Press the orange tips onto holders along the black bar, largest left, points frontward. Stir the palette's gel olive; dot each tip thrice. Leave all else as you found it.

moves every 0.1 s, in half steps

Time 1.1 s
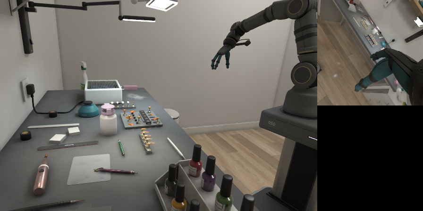C518 R581534527500600500416500446081t513490603i518589604m503590605e636467477

R498500498
Rm500499500
Ri498500500m500484499
Ri496500500m500463488
Ri496500500m501452468
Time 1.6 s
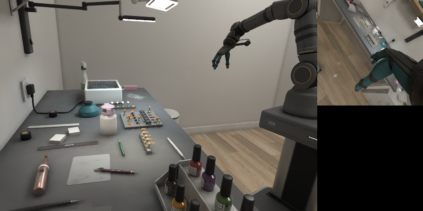C518 R581534527500600500416500447074t513490603i515589604m503564600e636467477

Ri497500500m502462463
Rm502482471
hold
Rm500498494
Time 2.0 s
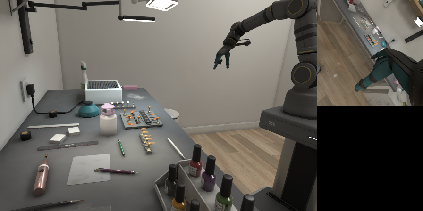C518 R581534527500600500416500447061t513490603i513589604m505537566e636467477

Rm500500496
R500498500
hold
Re502510498
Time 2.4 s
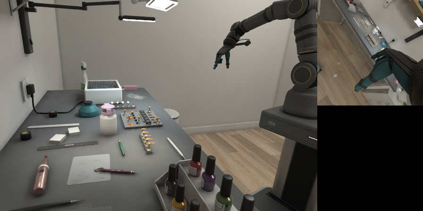C518 R581534527500600500416500447061t513489603i513589604m505537563e636467477

Re502516496
R498498498e501524494
Re501526494
Re503532494
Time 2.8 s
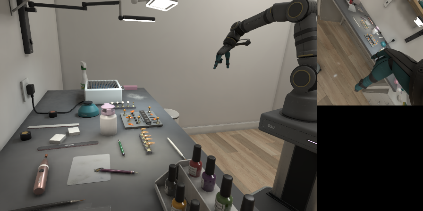C518 R581533527500600500415500447061t513489603i513589604m505537563e637470476

Re503536494
Re503542494
Re501546494
Re502550496
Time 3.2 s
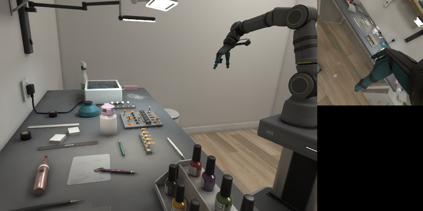C518 R581533527500600500415500447061t513489603i513589604m505537563e637476475

Re502552496
Re502554498
Re500554498
Re500554500
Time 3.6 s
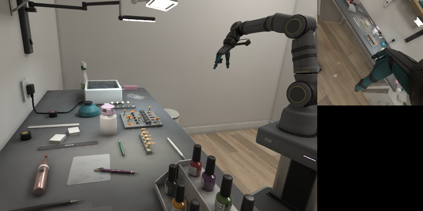C518 R581533527500600500415500447061t513489603i513589604m505537563e637485474

Re500554502
Re498556504
Re498558504
Re497560506
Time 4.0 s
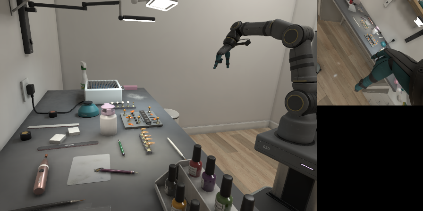C518 R581533527500600500416500447061t513489603i513589604m505537563e637494474

Re497560508
Re495560510
Re495560512
Re493556513
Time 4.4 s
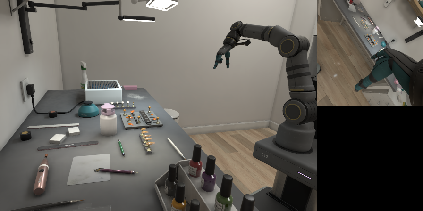C518 R581533527500600500415500447061t513489603i513589604m505537563e637503476

Re495550512
R498502500e495540510
Re495532509
Re497526506
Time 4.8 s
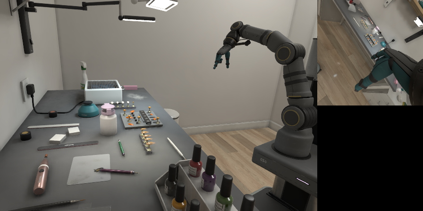C518 R581533527500600500415500447061t513489603i513589604m505537563e636511478

R500502498
hold
hold
hold
R494504476t500503501i500498501
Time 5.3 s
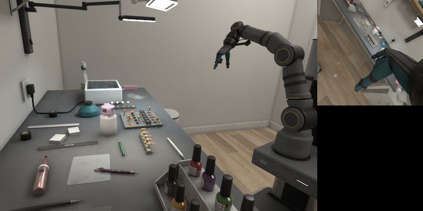C518 R581534527500600500416500447061t513489603i513589604m505537563e636513478

R492508451t500508501i499492501
R486512413t500511501i499489501
R484516385t500512500i500488500
R480518363t500511500i500492499
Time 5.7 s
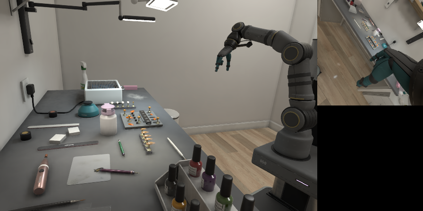C518 R580535516500600500415500447045t513500605i512577606m505537563e639509468

R478520349t500512500i500492499
R478522345t500514500i500489500
R478522343t500512500i500487500
R478522343t500510500i500488500e550514411
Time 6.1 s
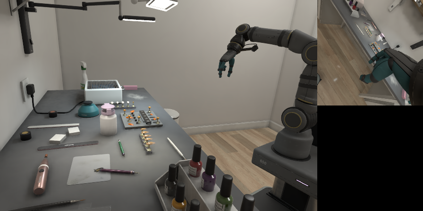C518 R576539492500600500415500447025t513514605i513565605m505537563e648508451

R478522341t500508500i500489500
R478524341t500507500i500495500
R478524343t500503500i500496500
R478524343i500499500e543524444
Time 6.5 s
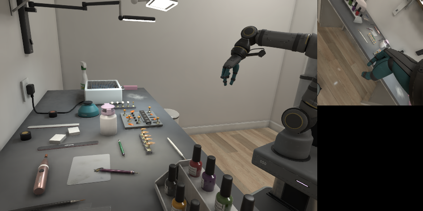C518 R573543466500600500415500447012t513522605i513556605m505537563e656511439

R476522344t500507498i501491498m500500499e538524450
R476522344t500502500i500499500e532522457
R476522344t500507498i501493498e527520463
R478522349t500498501i500503501e519518470
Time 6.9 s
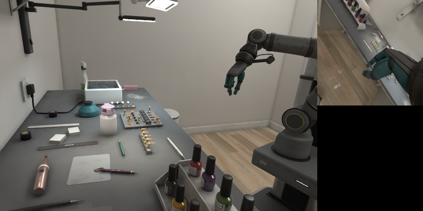C518 R570546440500600500415500447006t513526604i513552605m505537562e662515431

R479522357m500500501e514514477
R483518381i499504501e507510483
R486512407e501506488
R491506445
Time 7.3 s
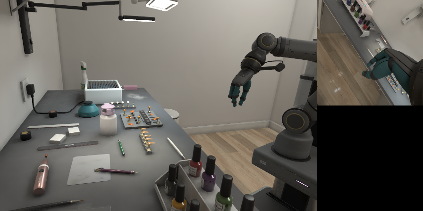C518 R567549420500600500415500447009t513524605i513554605m505537563e664517428

hold
hold
hold
R498500500
hold
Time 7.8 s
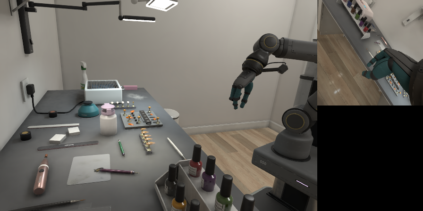C518 R567550416500600500416500447009t513524605i513554605m505537563e664517427

B502498499
B508492494
B516484487
R494502503500500498500 B525475481
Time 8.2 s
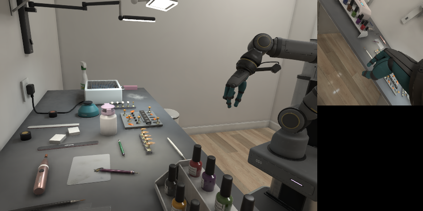C518 R560550419500600500414500448009t513524605i513554605m505537563e659517428

B533467475
B540459470
B544454465
R498500500 B547450463
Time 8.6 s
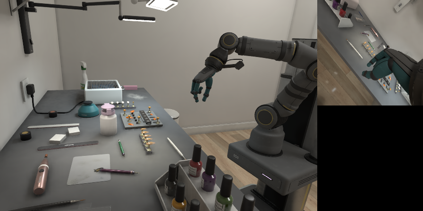C518 R534550434500600500410500456009t513524605i513554605m505537563e635517433

B549449461
B549449462
B548451463
B544454466
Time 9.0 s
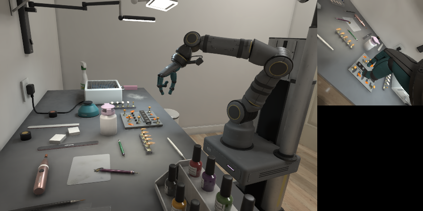C518 R505550454500600500406500466009t513524605i513554605m505537563e606517443

B539459469
B532466475
B525475481
B516484488
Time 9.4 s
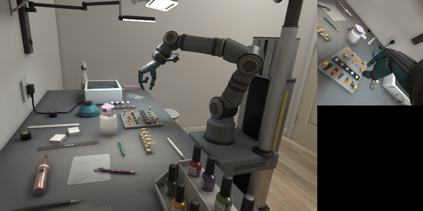C518 R488550469501600500404500472009t513524605i513554605m505537563e585517452

B508493494
hold
hold
hold
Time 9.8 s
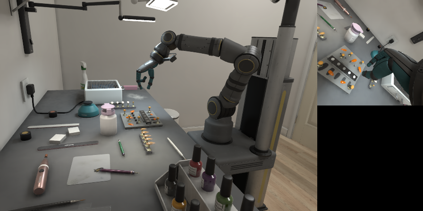C518 R486550470500600500404500472009t513524605i513554605m505537563e583517453

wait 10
R498500502
R496500502
hold
hold
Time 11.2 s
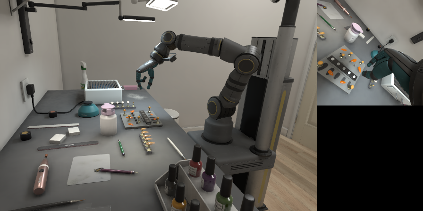C518 R486550470500600500404500472009t513524605i513554605m505537563e582517453

hold
hold
Re510492519
Re518484539
Re523478554
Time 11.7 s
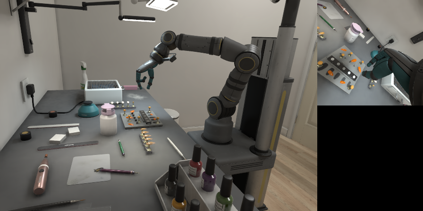C518 R486550470500600500404500472009t513524605i513554605m505537563e583516456

Re521478558
Re517480559
Re515484553
hold
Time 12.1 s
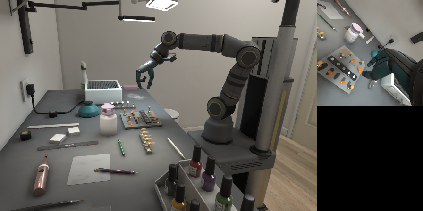C518 R486550470500600500404500472009t513524605i513554605m505537563e586512465

hold
hold
hold
R500502502
R503520512500494500500
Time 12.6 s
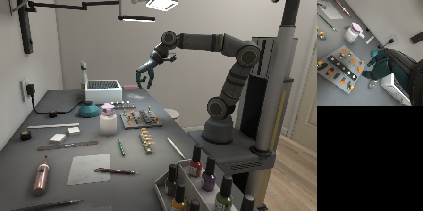C518 R486550470500600500404500472009t513524605i513554605m505537563e587512467

R508544523500488500500
R516576539500480500500
R519596551500476500500
R519596551500476500500
